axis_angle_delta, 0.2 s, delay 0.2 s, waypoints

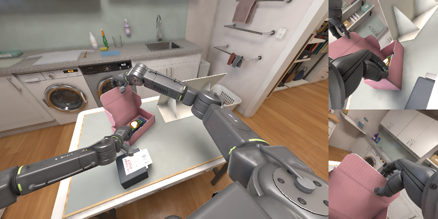R 715 -80 1064, 38 19 -91, 81 41 42, 39, tips 13 14 104, 20 65 105, 5 65 105, -8 34 55, -18 33 50. L 528 -53 891, 31 -20 -93, -77 51 -37, 1, tips 12 -34 104, 18 -48 105, 3 -48 105, -10 -48 102, -23 -50 91. Base. Head -28 42. Camera 125 -39 1403, 66 -35 -67, -47 -88 0

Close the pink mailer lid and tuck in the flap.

right position: 0.1 0.0 0.0; rotation: -0.08 0.93 -0.36 0.3; gripper: 2.6; thumb: 0.0 0.6 0.0; index: 0.0 -0.9 0.0; middle: 0.0 -0.8 0.0; ring: 0.1 0.0 0.0; little: 0.0 -0.1 0.0
left position: 0.1 0.0 -0.5; rotation: -0.06 0.98 -0.18 0.1; gripper: 0.9; thumb: 0.2 0.8 0.2; index: 0.0 0.0 0.0; middle: -0.1 0.1 0.0; ring: 0.0 0.0 0.0; little: 0.0 -0.1 0.0
base: 0.0 0.0 0.1
head: 0.1 0.0
